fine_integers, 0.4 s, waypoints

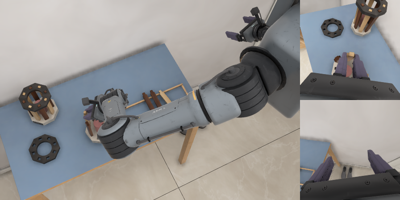R 317 -263 287, 77 -14 -62, -6 -99 15, 94. L 501 433 168, 49 39 -78, 62 -78 0, 20. Base. Camera -79 687 1493, 30 -33 -90, -70 -71 2
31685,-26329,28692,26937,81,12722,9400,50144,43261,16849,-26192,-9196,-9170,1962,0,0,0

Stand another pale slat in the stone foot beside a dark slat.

31682,-26330,28693,26937,80,12721,9400,50524,43335,15590,-26190,-9207,-9174,0,-5,4,-5
